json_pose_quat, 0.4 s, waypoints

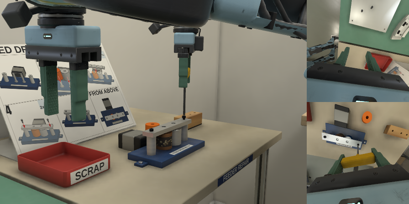R 471 -54 176, 0 0 -100, 39 -92 0, 79. L 439 390 181, 1 0 -100, 100 -6 1, 50. Base. Camera 55 748 289, 53 -83 -19, -84 -54 0
{"right": {"position": [0.471, -0.054, 0.176], "rotation": [0.000, -0.980, -0.199, -0.001], "gripper": 0.079}, "left": {"position": [0.439, 0.390, 0.181], "rotation": [0.005, 0.728, 0.685, 0.003], "gripper": 0.050}, "base": [0.000, 0.000, 0.000]}

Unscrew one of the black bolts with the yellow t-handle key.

{"right": {"position": [0.472, -0.055, 0.176], "rotation": [0.000, -0.969, 0.249, -0.002], "gripper": 0.069}}
